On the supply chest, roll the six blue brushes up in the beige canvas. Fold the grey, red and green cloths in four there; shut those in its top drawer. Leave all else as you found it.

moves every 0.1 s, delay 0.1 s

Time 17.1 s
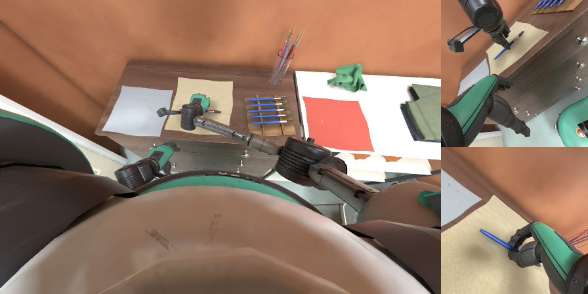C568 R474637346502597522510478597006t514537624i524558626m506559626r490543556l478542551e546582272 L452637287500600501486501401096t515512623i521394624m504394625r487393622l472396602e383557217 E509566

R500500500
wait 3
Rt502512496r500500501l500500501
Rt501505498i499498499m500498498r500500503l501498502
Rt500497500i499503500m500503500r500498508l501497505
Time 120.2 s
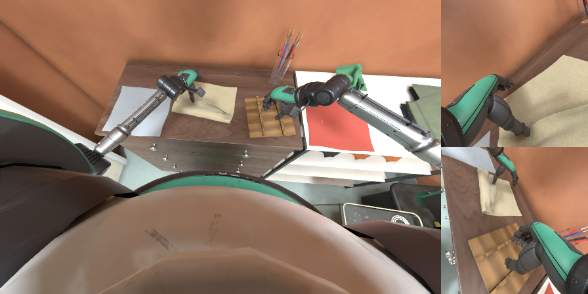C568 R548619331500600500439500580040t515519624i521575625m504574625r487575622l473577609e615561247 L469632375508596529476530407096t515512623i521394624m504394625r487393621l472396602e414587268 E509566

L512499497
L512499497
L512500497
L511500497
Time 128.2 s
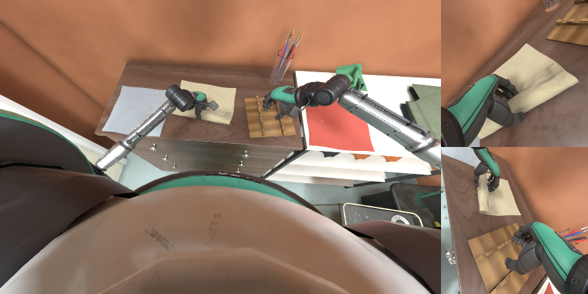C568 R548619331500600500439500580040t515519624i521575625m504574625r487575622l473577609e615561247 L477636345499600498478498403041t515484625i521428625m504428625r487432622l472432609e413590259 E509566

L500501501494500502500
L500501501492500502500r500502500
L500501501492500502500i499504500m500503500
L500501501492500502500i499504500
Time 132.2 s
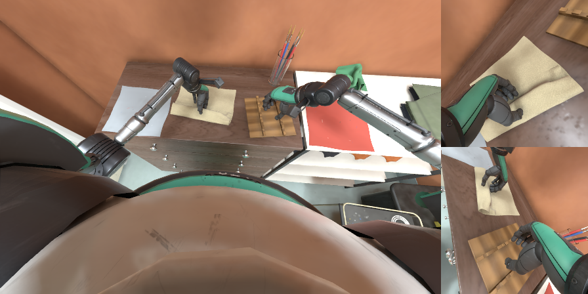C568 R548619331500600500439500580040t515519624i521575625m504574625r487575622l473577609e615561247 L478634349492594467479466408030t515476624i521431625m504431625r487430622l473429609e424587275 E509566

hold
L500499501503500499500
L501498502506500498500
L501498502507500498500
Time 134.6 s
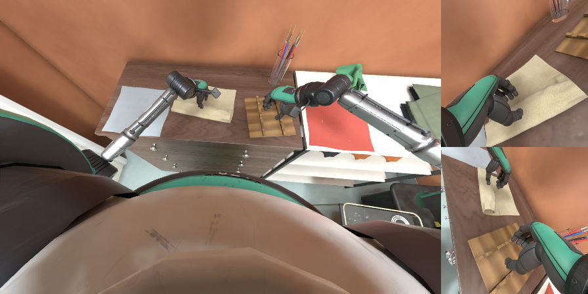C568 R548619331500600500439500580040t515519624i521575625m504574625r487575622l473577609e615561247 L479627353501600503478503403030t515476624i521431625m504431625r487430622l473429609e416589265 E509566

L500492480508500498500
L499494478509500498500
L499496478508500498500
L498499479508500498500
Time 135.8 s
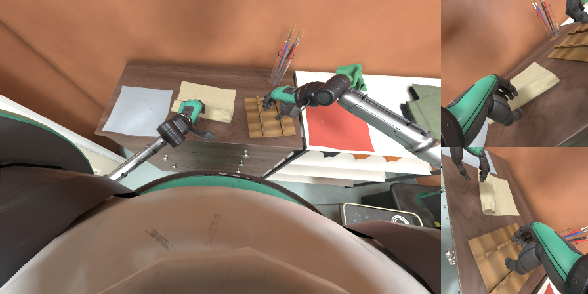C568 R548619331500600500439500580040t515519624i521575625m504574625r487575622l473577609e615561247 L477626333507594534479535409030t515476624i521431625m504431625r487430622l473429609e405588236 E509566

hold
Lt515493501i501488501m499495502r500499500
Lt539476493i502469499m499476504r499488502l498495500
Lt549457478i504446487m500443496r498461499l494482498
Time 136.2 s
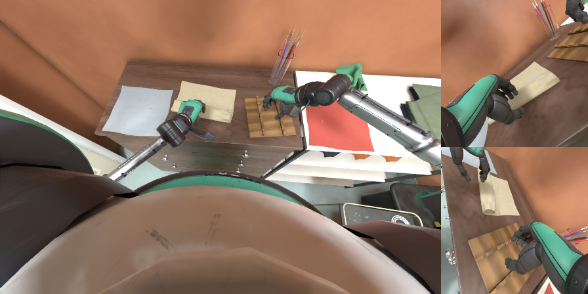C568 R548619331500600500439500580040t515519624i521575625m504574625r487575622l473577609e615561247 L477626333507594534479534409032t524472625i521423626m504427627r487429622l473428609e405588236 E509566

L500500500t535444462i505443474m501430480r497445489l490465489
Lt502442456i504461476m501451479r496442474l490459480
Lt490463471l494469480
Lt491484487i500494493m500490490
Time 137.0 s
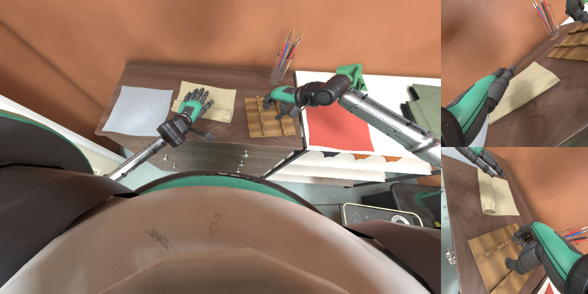C568 R548619331500600500439500580040t515519624i521575625m504574625r487575622l473577609e615561247 L477627333508594534479535409030t556397575i526357597m504347602r482355598l461378587e405588236 E509566

L498519500506500498500
L498521500507499498500
L498522499507499498500
L498523499506500499500
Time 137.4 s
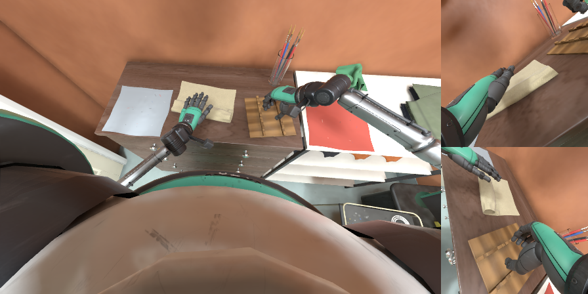C568 R548619331500600500439500580040t515519624i521575625m504574625r487575622l473577609e615561247 L477635333510590542480543412029t556396574i526357597m504347602r482355597l460377585e409589230 E509566

L498523499
L498522499
L498518499
L499513499
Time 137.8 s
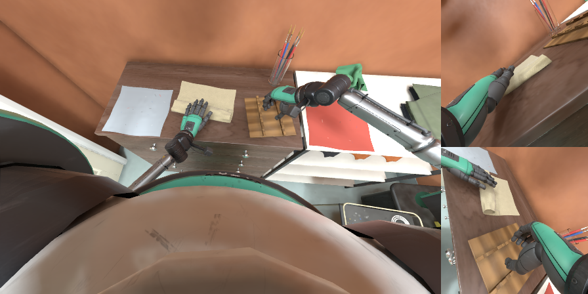C568 R548619331500600500439500580040t515519624i521575625m504574625r487575622l473577609e615561247 L476645333511588545480547414029t556396574i526357597m504347602r482355597l460377585e415591225 E509566

L500507499e503501499
hold
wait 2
L499500500
L499501500
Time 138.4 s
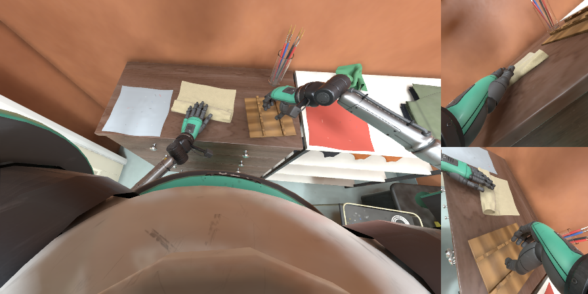C568 R548619331500600500439500580040t515519624i521575625m504574625r487575622l473577609e615561247 L476648333511588545480547414029t556396574i526357597m504347602r482355597l460377585e417592224 E509566

L500502500
hold
L500501500
hold
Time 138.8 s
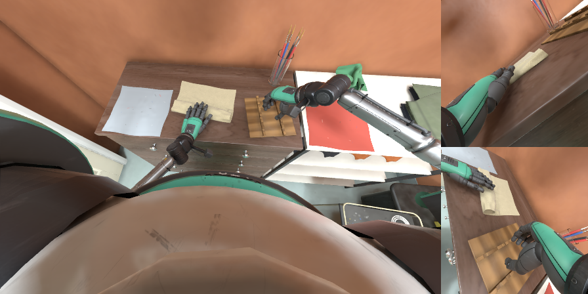C568 R548619331500600500439500580040t515519624i521575625m504574625r487575622l473577609e615561247 L476648333510588545480547414029t556396574i526357597m504347602r482355597l460377585e417592224 E509566

L500501500
L500501500
L500501500
L500501500
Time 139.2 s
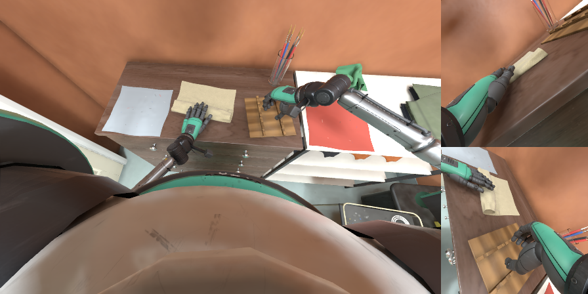C568 R548619331500600500439500580040t515519624i521575625m504574625r487575622l473577609e615561247 L476649333510588545480547414029t556396574i526357597m504347602r482355597l460377585e418592224 E509566

L500501500
hold
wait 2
L500501500
hold
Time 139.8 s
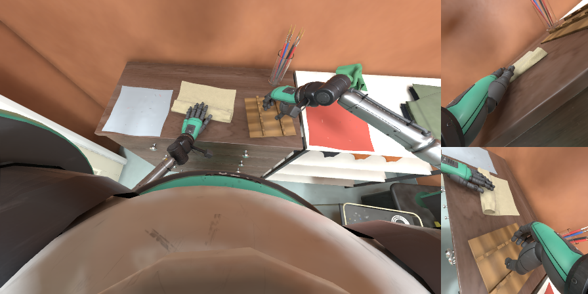C568 R548619331500600500439500580040t515519624i521575625m504574625r487575622l473577609e615561247 L476649333510588545480547414029t556396574i526357597m504347602r482355597l460377585e418592224 E509566

L500501500
L500501500
L500501500
L500501500
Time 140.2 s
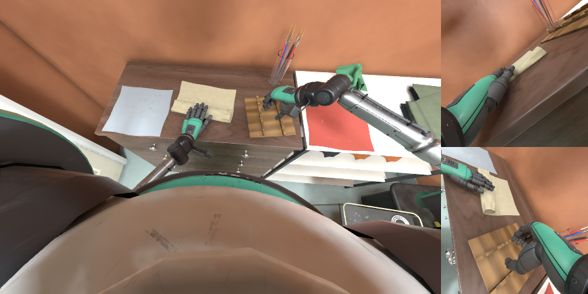C568 R548619331500600500439500580040t515519624i521575625m504574625r487575622l473577609e615561247 L476650333510588545480547414029t556396574i526357597m504347602r482355597l460377585e419592224 E509566

L500502500
hold
L500501500
hold
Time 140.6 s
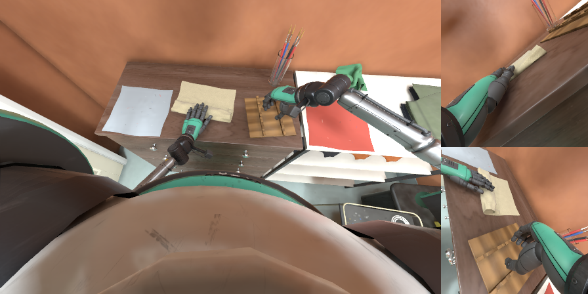C568 R548619331500600500439500580040t515519624i521575625m504574625r487575622l473577609e615561247 L476650333511588546480547414030t556396574i527356596m504347602r482355597l460377585e419593224 E509566

L500501500
hold
Li501501502
Li501502502r500501501
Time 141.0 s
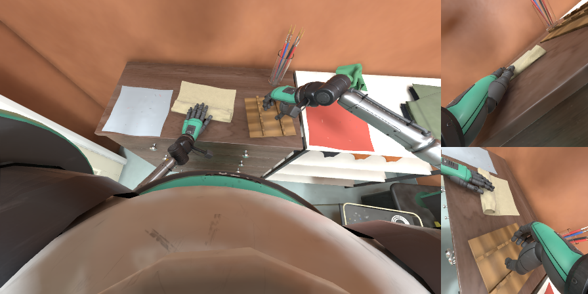C568 R548619331500600500439500580040t515519624i521575625m504574625r487575622l473577609e615561247 L476651333511588546480547414030t556396574i526356596m504347602r482355597l460377585e419593224 E509566

hold
L500501499500500500500i500501501
Li500502502
Li500502503r500501501
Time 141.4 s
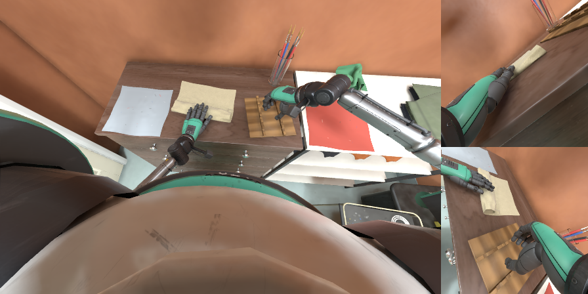C568 R548619331500600500439500580040t515519624i521575625m504574625r487575622l473577609e615561247 L476651333511588546480547414030t556396574i527356596m504347602r482355597l460377585e420593223 E509566

Lr500501502
Li500503503
L500501502i500502502
L501501504i500502503r500500501
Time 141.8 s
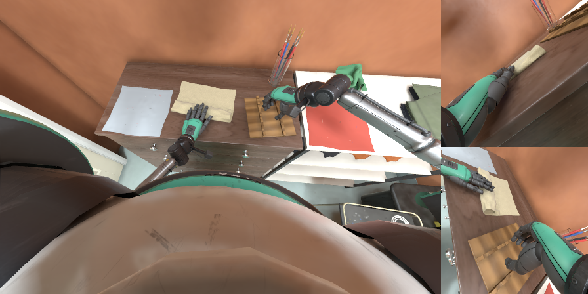C568 R548619331500600500439500580040t515519624i521575625m504574625r487575622l473577609e615561247 L476651333511588546480547414030t556396574i527356596m504347602r482355597l460377585e420593223 E509566

L501501504i500503503
L501500504i500503503
L501501504i500501501
L501502505i500501501r500501501
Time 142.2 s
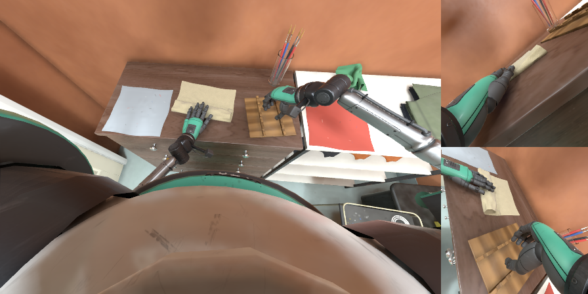C568 R548619331500600500439500580040t515519624i521575625m504574625r487575622l473577609e615561247 L476650335511588546480547414029t556396574i527357598m504347602r482355598l460377585e420593225 E509566

L501501505r499500500
L501500504r500501500
L501501505r500500499
L501500505r500499498
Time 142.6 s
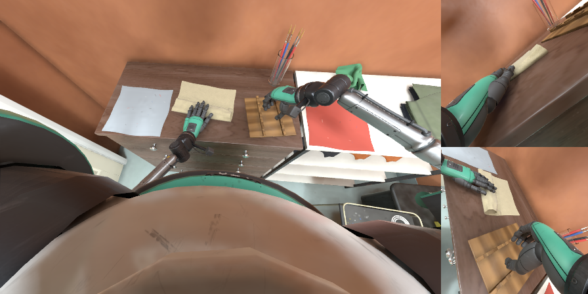C568 R548619331500600500439500580040t515519624i521575625m504574625r487575622l473577609e615561247 L476651336511588546480547414029t556396574i527358598m504347602r482356599l460377585e420594226 E509566

L501500504i500499499
L501501504i500498498r499497495
L501501504r499497494
L501501504
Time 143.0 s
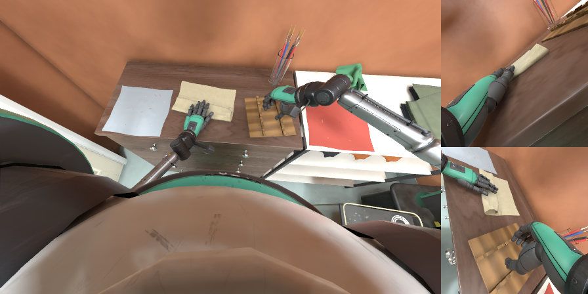C568 R548619331500600500439500580040t515519624i521575625m504574625r487575622l473577609e615561247 L477651338510588546480547414029t556396574i527357598m504347602r482357601l460377585e421594228 E509566

L501501505r500497495
L501501505r500499500
L501501504
L501501504r501502503
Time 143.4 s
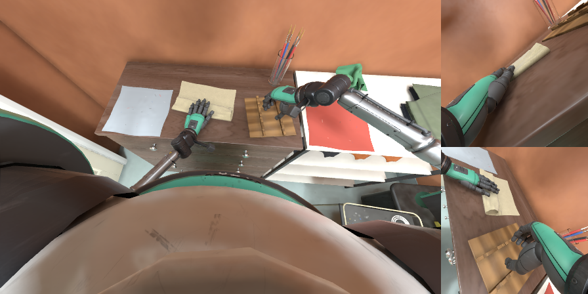C568 R548619331500600500439500580040t515519624i521575625m504574625r487575622l473577609e615561247 L477652340511588546480547414030t556396574i527356596m504347602r482353595l460377585e421595230 E509566

L501501504t500500501
L501502504i500501501
L501501504
L500501504t499500501
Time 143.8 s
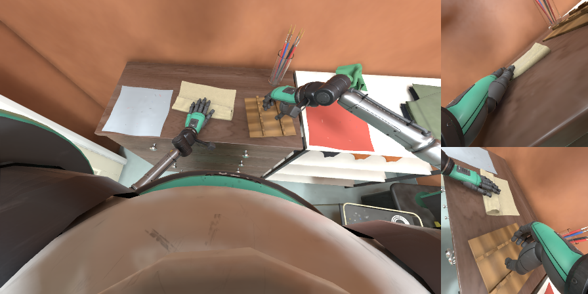C568 R548619331500600500439500580040t515519624i521575625m504574625r487575622l473577609e615561247 L478652342511588546480547414030t556396574i527356596m504347602r483355597l460377585e422595232 E509566

L500502504
L501502504t500501501
Lt499501501
hold
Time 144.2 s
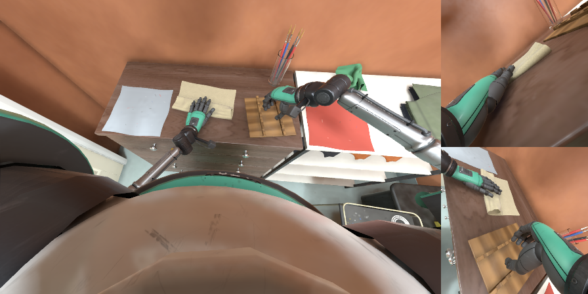C568 R548619332500600500439500580040t515519624i521575625m504574625r487575622l473577609e615561247 L478652344511588546480547414029t555395574i527357597m504347602r483355598l460377585e422596233 E509566

Lt501501502
hold
hold
L499502500
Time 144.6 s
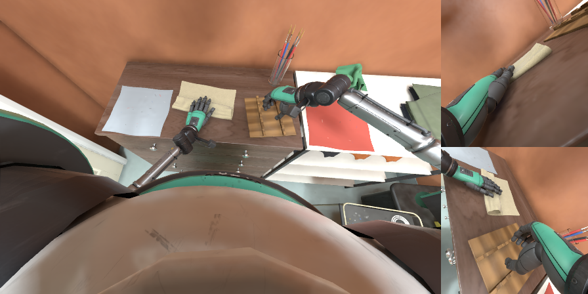C568 R548619331500600500439500580040t515519624i521575625m504574625r487575622l473577609e615561247 L478652344511588546481547414029t556396574i527357597m504347602r483355598l460377585e422596233 E509566

Lt501502502
hold
Lt500501502
hold
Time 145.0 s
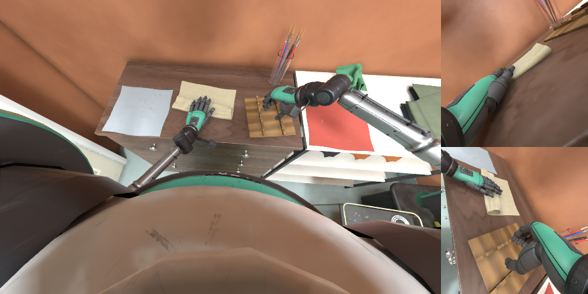C568 R548619331500600500439500580040t515519624i521575625m504574625r487575622l473577609e615561247 L478652344511588546481547414029t556396574i527357597m504347602r483355598l460377585e422596234 E509566

hold
hold
Lt501501502
hold
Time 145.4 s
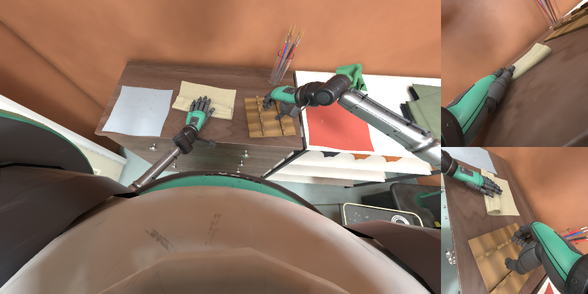C568 R548619331500600500439500580040t515519624i521575625m504574625r487575622l473577609e615561247 L478652344511588546481547414029t556396574i527357597m504347602r483355598l460377585e422596234 E509566

L500501500499500500500t502502501
L500501501498500500500
L500501502498501500500t500501501
L501501502498501500500
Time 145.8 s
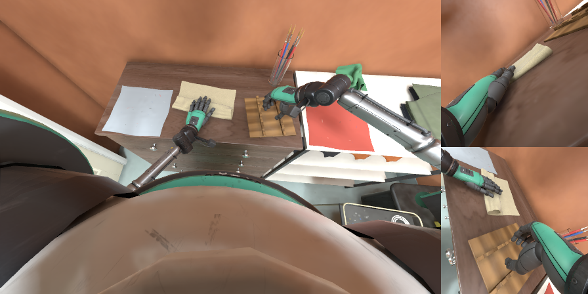C568 R548619331500600500439500580040t515519624i521575625m504574625r487575622l473577609e615561247 L478652344512589545481546414030t557397574i527357597m504347602r483355598l460377585e421595235 E509566

L500500502t499500501
L500500502498500500500
L501501503t499500501
L501501503499501500500
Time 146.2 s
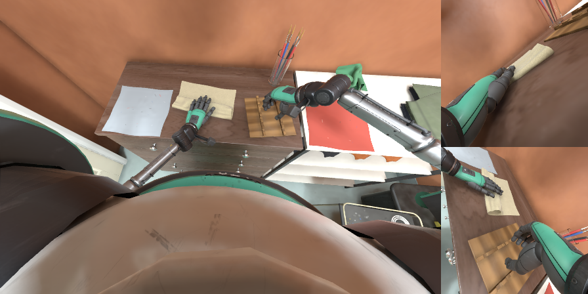C568 R548619331500600500439500580040t515519624i521575625m504574625r487575622l473577609e615561247 L479652345512590542480544412030t556397575i527357597m504347602r483355598l460377585e419595237 E509566

L501500503499501500500
L500500503l501500501
L501501504
L501501504499500500500t499499500
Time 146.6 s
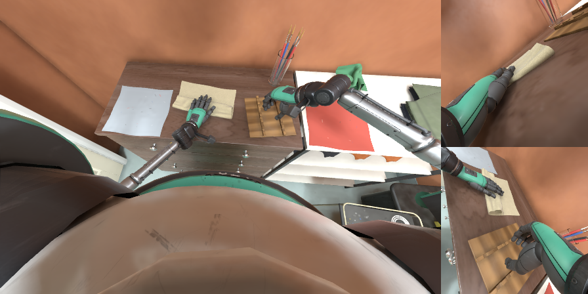C568 R548619331500600500439500580040t515519624i521575625m504574625r487575622l473577609e615561247 L479652346513590541480543412030t556397575i527357597m504347602r483355598l460377584e419595239 E509566

L501501504
L501501505l500501500
L502501505t501500500
L501501505t501500500l500501501
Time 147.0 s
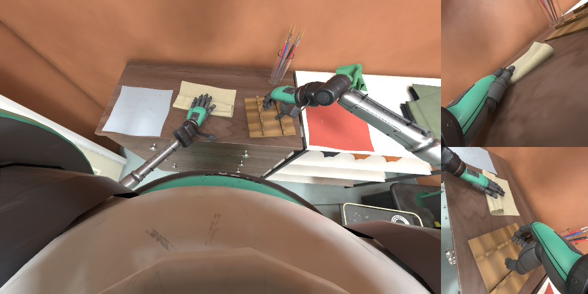C568 R548619331500600500439500580040t515519624i521575625m504574625r487575622l473577609e615561247 L479652348513590541480543412029t555396575i527357597m504347602r483355598l460376584e419595241 E509566

L501502505
L501502505t501500500l500501501
Ll499501500
Ll499502500
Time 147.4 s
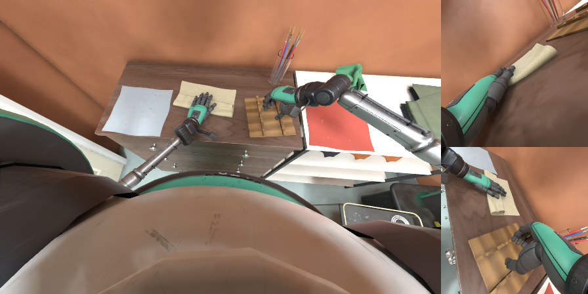C568 R548619332500600500439500580040t515519624i521575625m504574625r487575622l473577609e615561247 L480651351512590542480543412030t556396575i527357597m504347602r483355598l460377585e420595243 E509566

Lt501500500
Lt499499500l499500498
Ll500501499
hold
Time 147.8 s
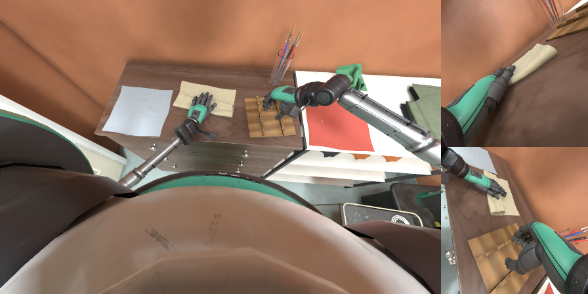C568 R548619331500600500439500580040t515519624i521575625m504574625r487575622l473577609e615561247 L480652350513590541480543412030t557396574i527357597m504347602r483355598l460377583e420595243 E509566

Lt499500501
Ll500501502
hold
Lt500501501l500501503
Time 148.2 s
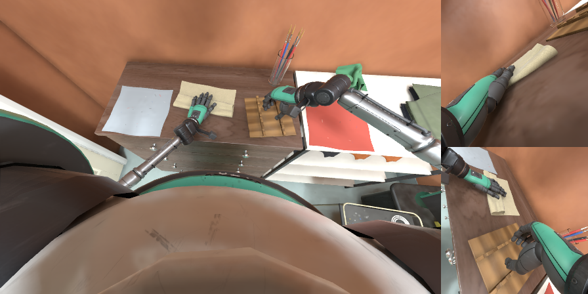C568 R548619331500600500439500580040t515519624i521575625m504574625r487575622l473577609e615561247 L480652350513590541480543412029t556396574i527357597m504347602r483355598l460377582e420595243 E509566

hold
Lt499500501l501502503
hold
Ll501502503
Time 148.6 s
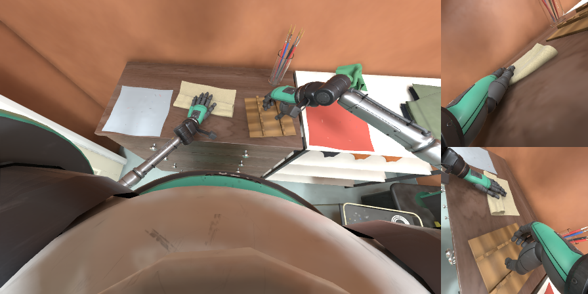C568 R548619331500600500439500580040t515519624i521575625m504574625r487575622l473577609e615561247 L480652351513590541480543412030t556396574i527357597m504347602r483355598l460377584e420595243 E509566

Lt500501500l501504504
Lt501501500l500502503
Lt500501500l500502503
Ll500502503
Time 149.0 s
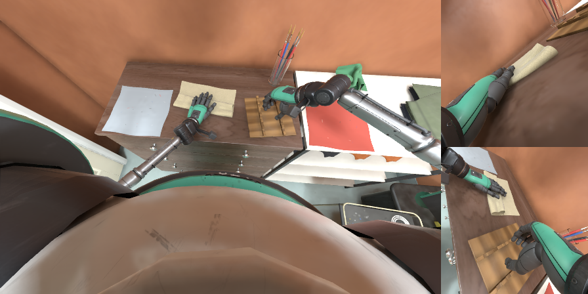C568 R548619331500600500439500580040t515519624i521575625m504574625r487575622l473577609e615561247 L480652351513590541480543412030t555396574i527357597m504347602r483355598l460377585e420595243 E509566

Rt500497500i500502500m500503500r500503500l500503500 L500501500
R497500503500498500500t500492500i500508500m500509500r500509500l500507500 L500494500t499499500
R494500507500495500500t500487500i500513500m500513500r500514500l500513499 L500487500t500499500
R491500511500492500500t500483500i500516500m500516500r500516500l500515497 L500482501497500501500l500501501
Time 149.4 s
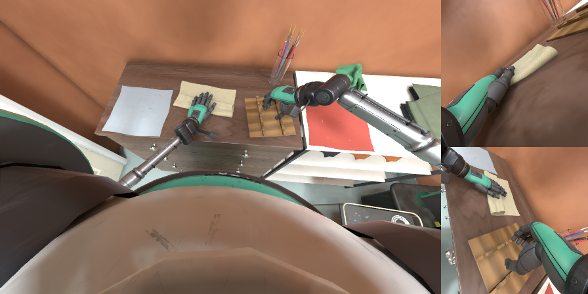C568 R548619332500600500438500579046t515516624i521577625m504578625r487578622l472580610e615561247 L480651350513590541480543412030t555397574i527357597m504347602r483355598l460378586e419595243 E509566

R488500515500490500500t500482500i500517500m500517500r500516499l500515495 L500479502496500501500l500499498
R485501518500489500500t500482499i500516499m500517500r500517499l500513494 L500481503494500502500l500498498
R483502521500489500500t500488499i500512499m500513500r500510500l500510495 L500485502493500503500
R482503523500489500500r500506500 L499486503492500503500
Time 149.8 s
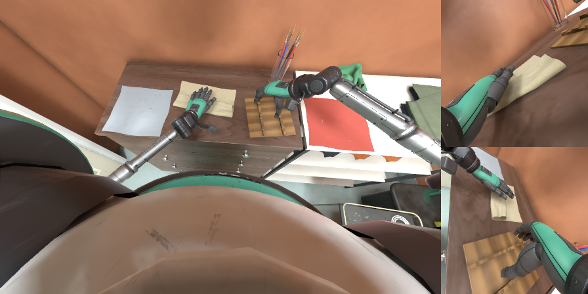C568 R543619338500600500428500569090t515494624i521599625m504599625r487600622l472599605e610563255 L480643351511593536479537410029t555396574i527357597m504347602r483355598l460378586e414592248 E509566

R481503523501488500500r500503500 L499487503492500503500
R480503523501489500500l500500501 L500488504491499502500
R480503522500490499500 L500488504491500502500
R481503522500491500500 L500488503491500503500e497493520
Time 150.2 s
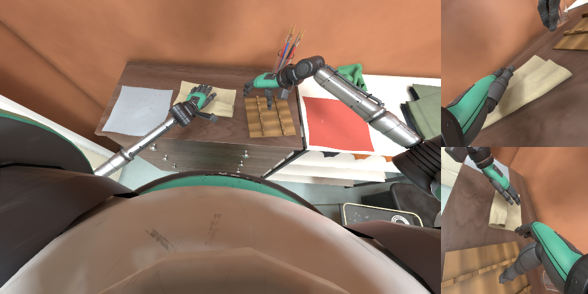C568 R534621348500600500417500556096t515488623i521606624m504606625r487607622l472605602e600566266 L479637352507597524479525406029t555396574i527357597m504347602r483355598l460377585e412590255 E509566

R481503522501491500500l500501500 L499489503491500503500
R480503522501491500500 L499489504490500502500
R480503521500491500500 L500489504490501502500
R482503520500492500500 L500490504491501502500
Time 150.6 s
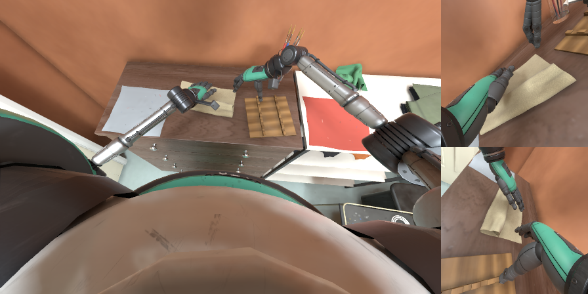C568 R526622357500600500410500543096t515488623i521606624m504606625r487607622l472604602e588566276 L479633353503599510478511403029t555396574i527357597m504347602r483355598l460377585e411587263 E509566

R484502518501493500500 L500492503492500502500
R486502515501495500500 L500493502494500501500
R490501511501496500500 L500494502495500501500
R495501505
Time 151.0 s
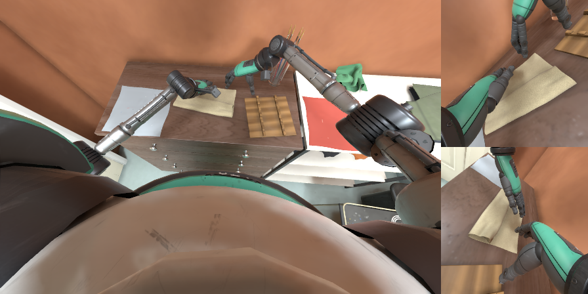C568 R518623365500600500406500533096t515488623i521606624m504606625r487607622l472604602e575563284 L479629354501600498478499403029t555396574i527357597m504347602r483355598l460377585e413585269 E509566

hold
R500499500
hold
hold
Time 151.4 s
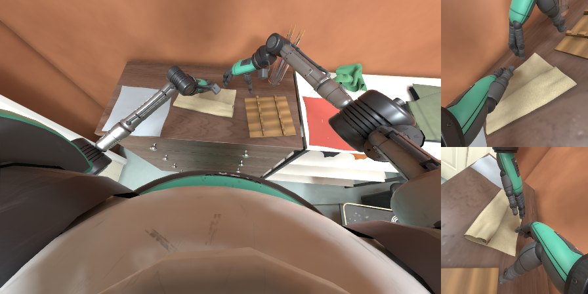C568 R517624367500600500405500531096t515488623i521606624m504606625r487607622l472604602e572562286 L479628354500600496478496403029t555396574i527357597m504347602r483355598l460377585e414585271 E509566

R500500500 Lt506504502i499504505m500502502
Lt522526516i497511512m500509509r501505505l500501501
Lt519555534i495526521m500528519r502510510l503505506
Lt490581545i496527519m500533519r504526519l506509510
Lt444589534i497524514m500533512r503527517l510514513
